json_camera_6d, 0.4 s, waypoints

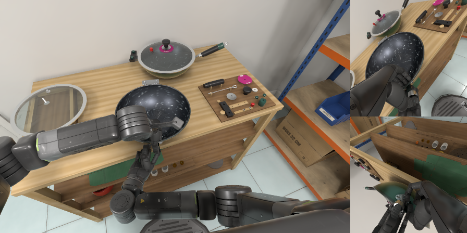R -88 98 634, 14 -96 24, 12 26 96, 0, tips 11 38 105, 26 53 107, 7 44 76, -10 41 67, -22 40 60. L -62 98 609, 10 77 63, 0 64 -77, 43, tips 15 -17 124, 21 -77 125, 4 -72 125, -12 -72 122, -27 -71 109. Base. Head -10 52. Camera 631, 0 -61 -79
{"right": {"position": [-0.088, 0.098, 0.634], "rotation": [0.983, 0.112, -0.148, 0.115, 0.256, 0.960], "gripper": 0.000, "thumb": [0.011, 0.038, 0.105], "index": [0.026, 0.053, 0.107], "middle": [0.007, 0.044, 0.076], "ring": [-0.010, 0.041, 0.067], "little": [-0.022, 0.040, 0.060]}, "left": {"position": [-0.062, 0.098, 0.609], "rotation": [0.995, -0.079, -0.068, -0.002, 0.638, -0.770], "gripper": 0.043, "thumb": [0.015, -0.017, 0.124], "index": [0.021, -0.077, 0.125], "middle": [0.004, -0.072, 0.125], "ring": [-0.012, -0.072, 0.122], "little": [-0.027, -0.071, 0.109]}, "base": [0.000, 0.000, 0.000], "head": [-0.174, 0.909]}

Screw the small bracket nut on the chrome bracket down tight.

{"right": {"position": [-0.088, 0.098, 0.634], "rotation": [0.983, 0.112, -0.147, 0.114, 0.256, 0.960], "gripper": 0.000, "thumb": [0.015, 0.040, 0.104], "index": [0.021, 0.051, 0.106], "middle": [0.007, 0.044, 0.076], "ring": [-0.010, 0.041, 0.067], "little": [-0.021, 0.040, 0.061]}, "left": {"position": [-0.062, 0.099, 0.610], "rotation": [0.995, -0.079, -0.068, -0.002, 0.636, -0.771], "gripper": 0.028, "thumb": [0.015, -0.029, 0.123], "index": [0.021, -0.072, 0.125], "middle": [0.004, -0.068, 0.125], "ring": [-0.012, -0.070, 0.122], "little": [-0.027, -0.071, 0.109]}, "base": [0.000, 0.000, 0.000], "head": [-0.174, 0.909]}
